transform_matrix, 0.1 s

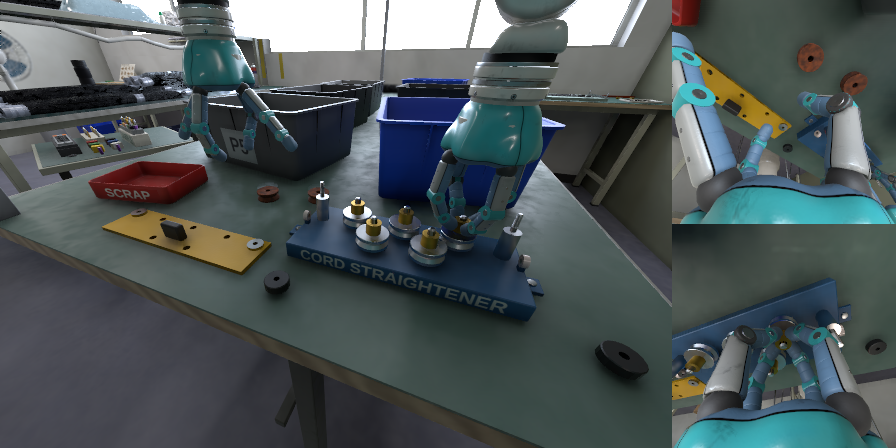R 446 -14 58, 0 1 -100, -91 -42 0, 10, tips 0 -12 122, 11 0 122, 0 12 123, -13 0 122. L 448 307 109, -1 -1 -100, 100 -1 -1, 43, tips 0 28 123, 96 0 109, 0 -28 123, -96 0 109. Base. Head 22 32. Camera 161 33 210, 78 31 -54, 37 -93 0
right matrix: 0.422 -0.906 -0.002 0.446 -0.906 -0.422 0.009 -0.014 -0.008 -0.002 -1.000 0.058; gripper: 0.010; thumb: 0.000 -0.012 0.122; index: 0.011 0.000 0.122; middle: 0.000 0.012 0.123; ring: -0.013 0.000 0.122
left matrix: 0.007 1.000 -0.010 0.448 1.000 -0.007 -0.012 0.307 -0.013 -0.010 -1.000 0.109; gripper: 0.043; thumb: 0.000 0.028 0.123; index: 0.096 0.000 0.109; middle: 0.000 -0.028 0.123; ring: -0.096 0.000 0.109
base: 0.000 0.000 0.000
head: 0.378 0.566

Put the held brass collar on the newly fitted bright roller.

right matrix: 0.423 -0.906 -0.001 0.446 -0.906 -0.423 0.010 -0.014 -0.009 -0.003 -1.000 0.054; gripper: 0.000; thumb: 0.000 0.009 0.107; index: -0.017 -0.001 0.101; middle: 0.000 -0.017 0.101; ring: 0.013 -0.001 0.104
